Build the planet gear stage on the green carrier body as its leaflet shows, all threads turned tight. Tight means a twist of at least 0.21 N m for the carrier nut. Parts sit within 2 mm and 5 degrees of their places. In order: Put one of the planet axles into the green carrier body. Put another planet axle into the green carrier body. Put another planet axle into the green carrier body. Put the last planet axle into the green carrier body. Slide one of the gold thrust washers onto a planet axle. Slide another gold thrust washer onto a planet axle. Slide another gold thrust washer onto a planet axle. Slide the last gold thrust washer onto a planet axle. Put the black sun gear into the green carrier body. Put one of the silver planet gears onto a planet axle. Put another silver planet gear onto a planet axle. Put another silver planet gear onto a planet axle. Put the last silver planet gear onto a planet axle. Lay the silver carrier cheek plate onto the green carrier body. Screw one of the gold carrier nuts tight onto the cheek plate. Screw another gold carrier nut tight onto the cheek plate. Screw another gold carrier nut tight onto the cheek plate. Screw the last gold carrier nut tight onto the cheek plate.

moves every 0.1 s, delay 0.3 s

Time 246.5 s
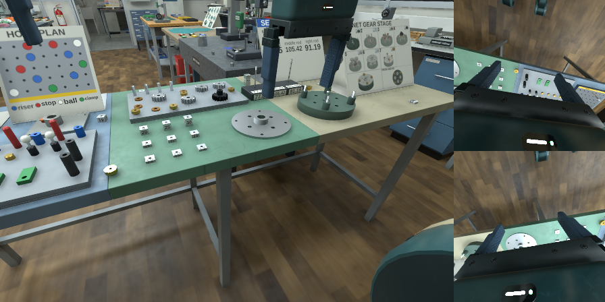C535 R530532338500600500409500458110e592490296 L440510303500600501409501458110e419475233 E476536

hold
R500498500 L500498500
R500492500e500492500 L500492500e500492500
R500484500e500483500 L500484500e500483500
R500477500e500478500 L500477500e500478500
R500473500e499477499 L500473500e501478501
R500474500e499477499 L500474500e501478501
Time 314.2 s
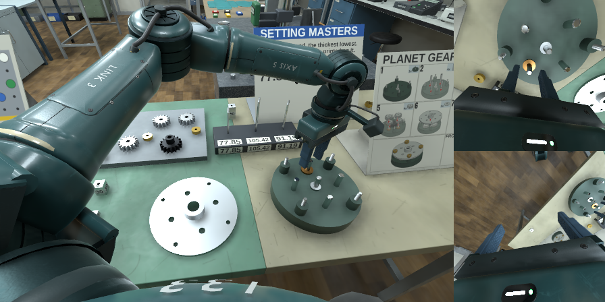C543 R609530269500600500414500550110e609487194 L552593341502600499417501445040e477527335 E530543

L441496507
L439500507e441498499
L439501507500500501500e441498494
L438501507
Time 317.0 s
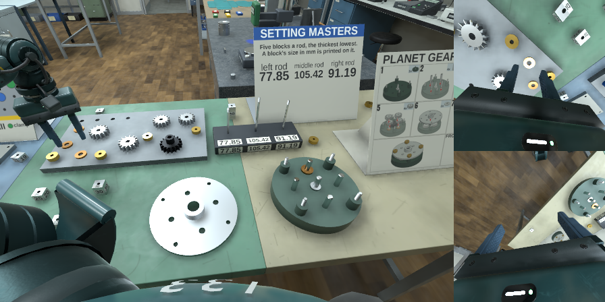C543 R609530269500600500414500550110e609487194 L399594358502600499417501445044e381550286 E530543

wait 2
L501514500
L501527501
L500531500
L500526500e500503498
L500515499
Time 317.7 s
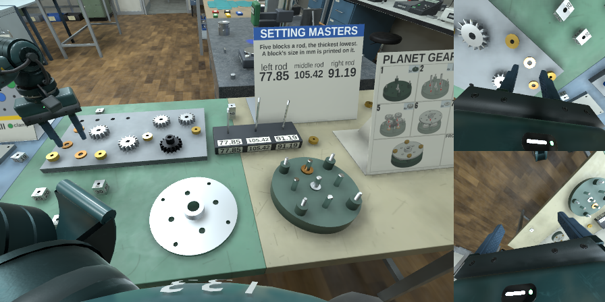C543 R609530269500600500414500550110e609487194 L399595358501600500417501445044e381550286 E530543

L500505500501500500475
hold
L500500500500500500500
hold
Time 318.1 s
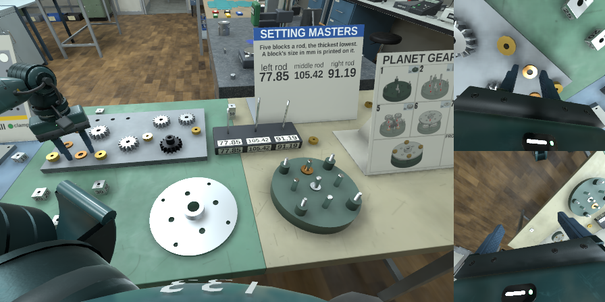C543 R609530269500600500414500550110e609487194 L399606358501600499417501445044e381551285 E530543

hold
hold
L500499500
L500493500
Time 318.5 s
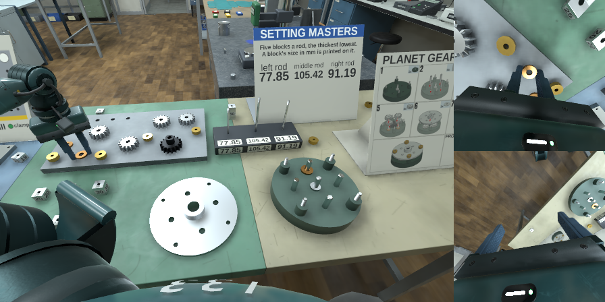C543 R609530269500600500414500550110e609487194 L399606358501600500417501445028e381551285 E530543

L501484500
L506468499
L515457498e502499507
L533462495
L549474492
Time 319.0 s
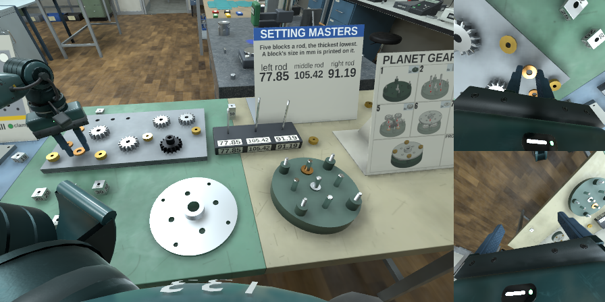C543 R609530269500600500414500550110e609487194 L400602358501600500417501445028e381551285 E530543

L558487489
L562496488
L563500489
L563501489
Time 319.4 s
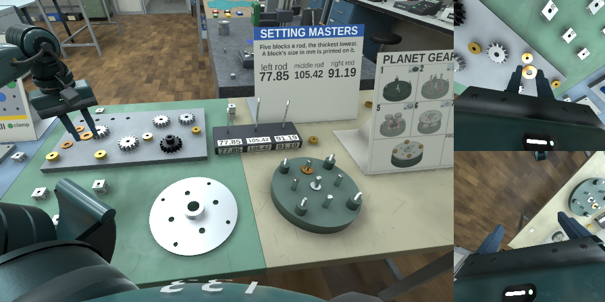C543 R609530269500600500414500550110e609487194 L415587356501600500417501445028e382549289 E530543

L563501489
L563500489500500500500
L563500489
L564500489e533476538
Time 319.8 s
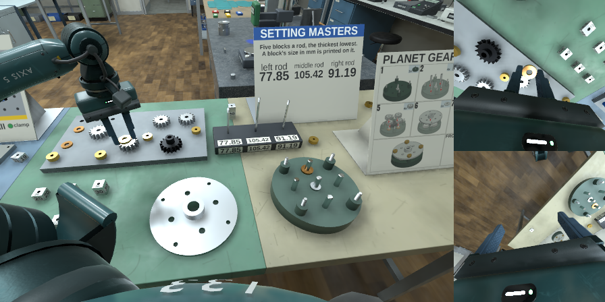C543 R609530269500600500414500550110e609487194 L442587351501600500417501445028e386543299 E530543

L563501489e538473537
L563499490
L563500489
L563500489
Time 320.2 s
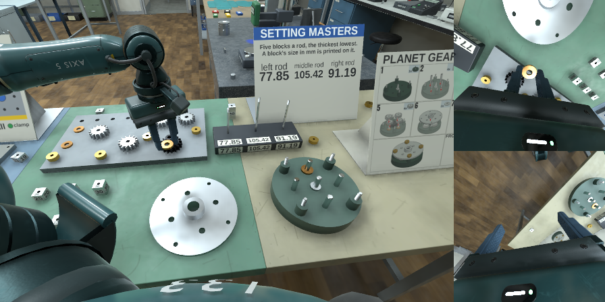C543 R609530269500600500414500550110e609487194 L469587346500600500417500445028e397534315 E530543

L563500490
L564500490501500499500
L564501490e562488516
L564500490
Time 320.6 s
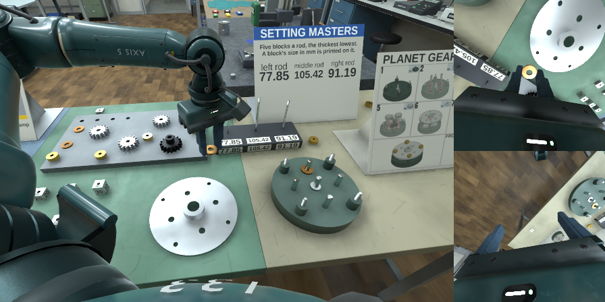C543 R609530269500600500414500550110e609487194 L496587341500600499417500445028e418525329 E530543

L564500490
L564500490
L564500490
L564500490
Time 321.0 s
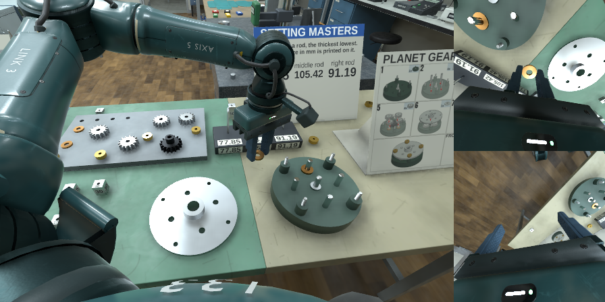C543 R609530269500600500414500550110e609487194 L522586337501600500417500445028e444520337 E530543

L563501490e561502486
L560502491
L546508493
L529514496
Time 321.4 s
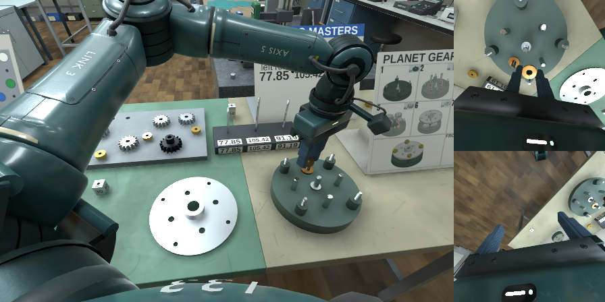C543 R609530269500600500414500550110e609487194 L549587332500600499417500445028e471521336 E530543

L514511500
hold
hold
hold
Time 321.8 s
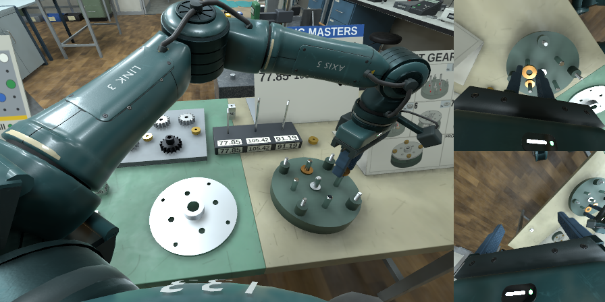C543 R609530269500600500414500550110e609487194 L566591329501600499417500445028e490525329 E530543

hold
hold
L500500500
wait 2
L500501500
L500503500
L501505500
L501506500
L500506500
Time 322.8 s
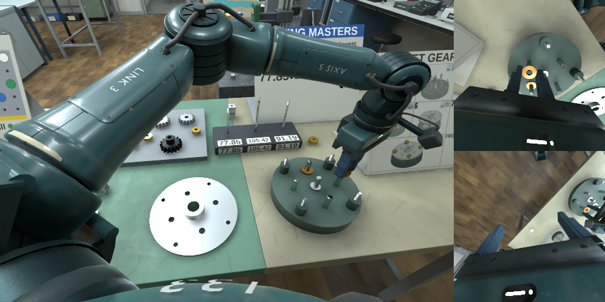C543 R609530269500600500414500550110e609487194 L566591329501600500417501445028e491526329 E530543

L500505500
L500505501
L500505500
L500505500
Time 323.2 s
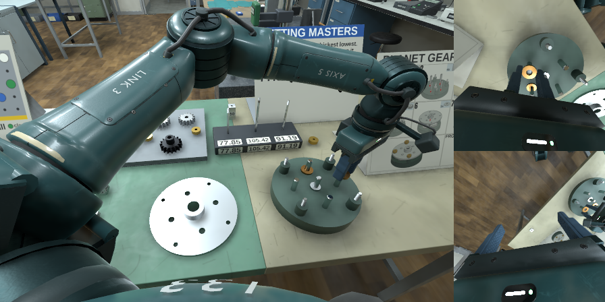C543 R609530269500600500414500550110e609487194 L567594329501600500417501445028e491527329 E530543

L500505500
L500506500
L500506500
L500505500
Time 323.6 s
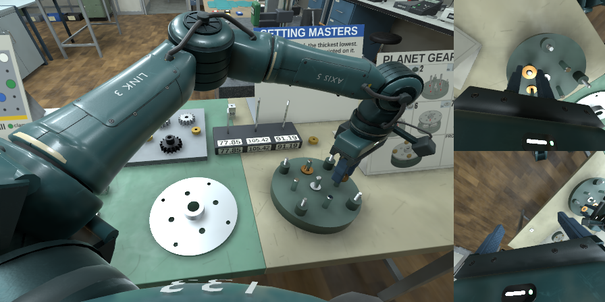C543 R609530269500600500414500550110e609487194 L567596329501600500417501445028e492528329 E530543

L500505500
L500505500
L500505500
L500505500
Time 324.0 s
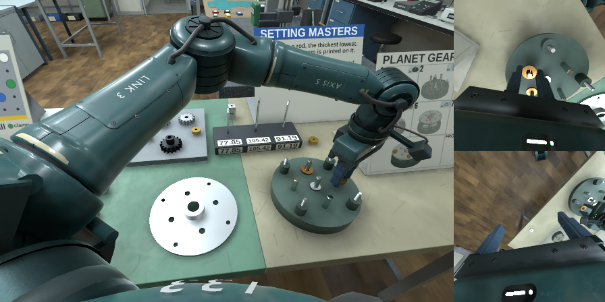C543 R609530269500600500414500550110e609487194 L567598329501600500417501445028e492529329 E530543

L500506500
L500506500
L500505500
L500505500
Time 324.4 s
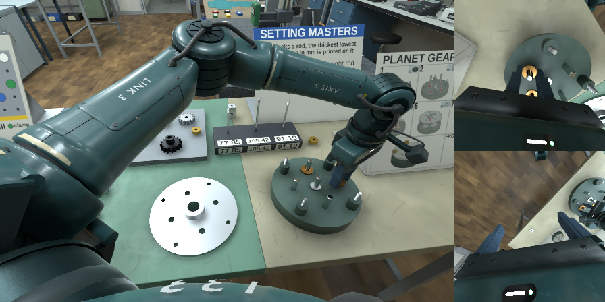C543 R609530269500600500414500550110e609487194 L567600329501600500417501445028e492530329 E530543

L500505500
L501504500
hold
L500500500
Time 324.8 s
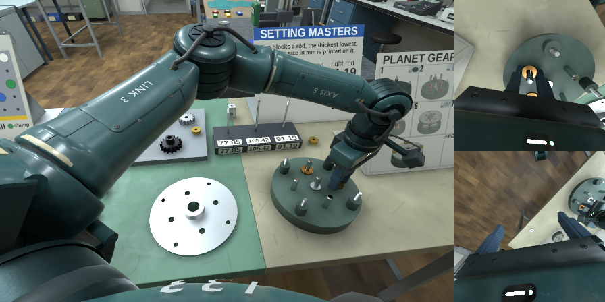C543 R609530269500600500414500550110e609487194 L567603329501600500417501445028e492532330 E530543

hold
hold
hold
hold
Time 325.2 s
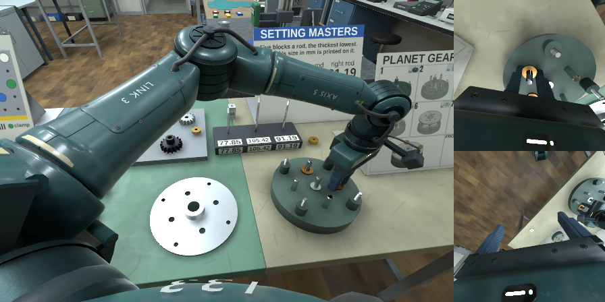C543 R609530269500600500414500550110e609487194 L567603329501600500417501445028e492532330 E530543

hold
L500500500500500500511
hold
hold
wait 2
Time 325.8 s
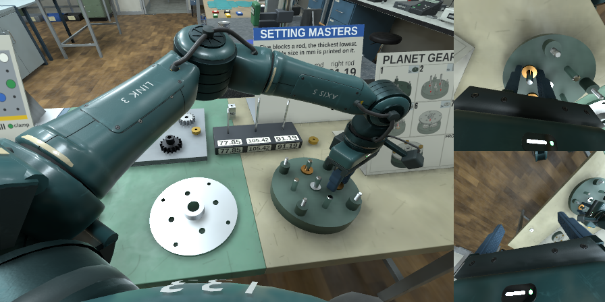C543 R609530269500600500414500550110e609487194 L567603329501600500417501445036e492532329 E530543

L500494500
L500484500
L500475500
L499471500
L486471503
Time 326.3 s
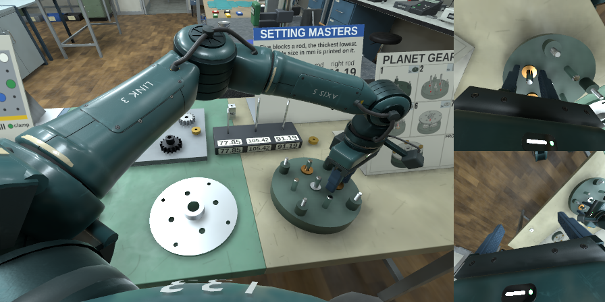C543 R609530269500600500414500550110e609487194 L567602329501600500417501445039e492532329 E530543

L468475507500499500500
L452483511
L442492513
L438498513500499500500
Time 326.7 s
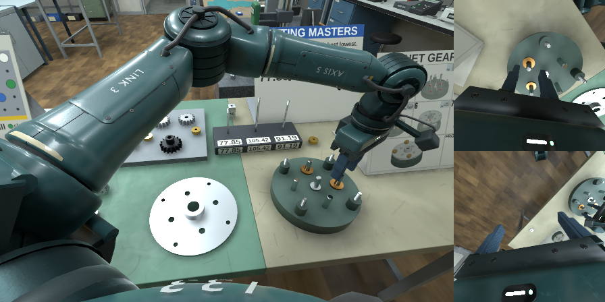C543 R609530269500600500414500550110e609487194 L564591330501600500416501445039e489525330 E530543

L437501513e438496508
L437501513499499501500e439498503
L437501513499499501504e438501498
L437501514
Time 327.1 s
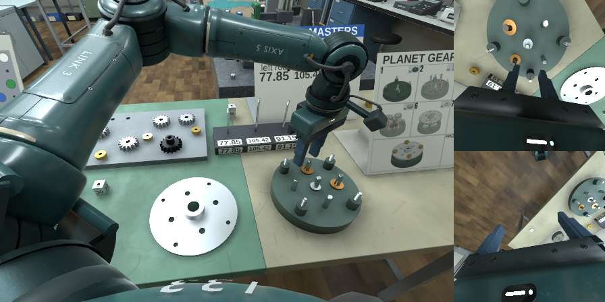C543 R609530269500600500414500550110e609487194 L542586334502600500417502444039e466521337 E530543

L437501514
L437501513500499501500
L437501513
L437501513499499501500
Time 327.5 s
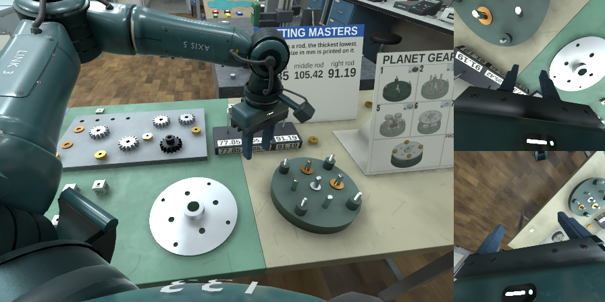C543 R609530269500600500414500550110e609487194 L515586340502600500418502443043e439522336 E530543

L437500514
L438500514
L438501514500499501500
L438501514
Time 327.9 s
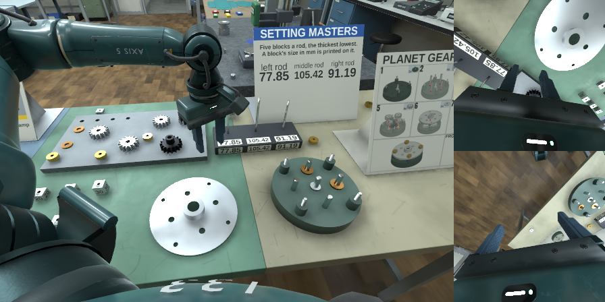C543 R609530269500600500414499550110e609487194 L488586346502600500419502442043e414527328 E530543

L437500514500499501500
L437500513
L437500514500499500500
L438501514
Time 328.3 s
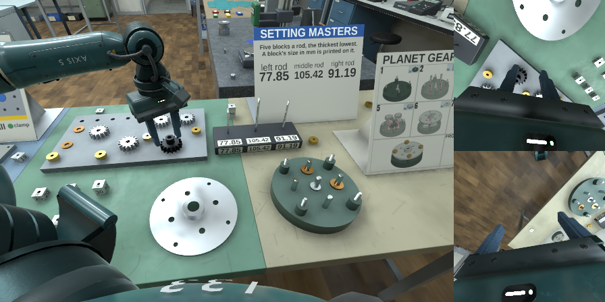C543 R609530269500600500414500550110e609487194 L462586352502600500419501441043e396535313 E530543

L438501514500499501500e489514477
L438501514e491514481
L438500514500499501500e494510486
L437501514e496506490
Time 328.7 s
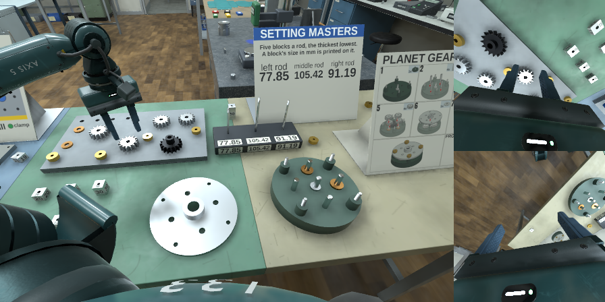C543 R609530269500600500414500550110e609487194 L435586357502600500420502440043e387542300 E530543

L438502514500499501500e498503495
L442504514500499500500
L447508512500499500500
L460514509
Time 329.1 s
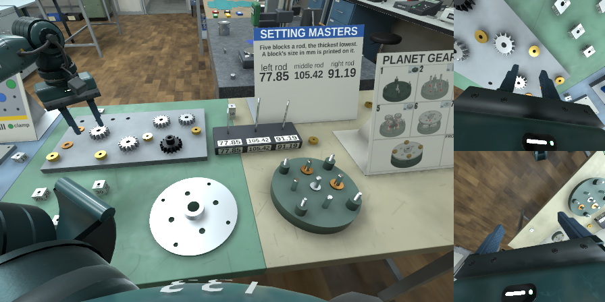C543 R609530269500600500414500550110e609487194 L409587363502600500421501439043e384547293 E530543

L475519507
L488516504
L496507502
hold
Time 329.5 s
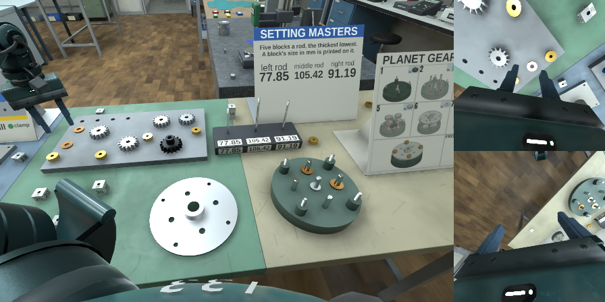C543 R609530269500600500414500550110e609487194 L387590367503600499422502438043e384546293 E530543

hold
hold
hold
hold
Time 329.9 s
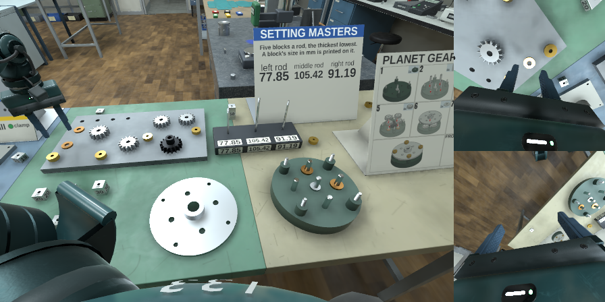C543 R609530269500600500414500550110e609487194 L384594368502600500422501438043e384546294 E530543

L500513500
L500526501
L500530500
L500525500e500502499
L500515500e500503499
L500505500500500500475e500502499
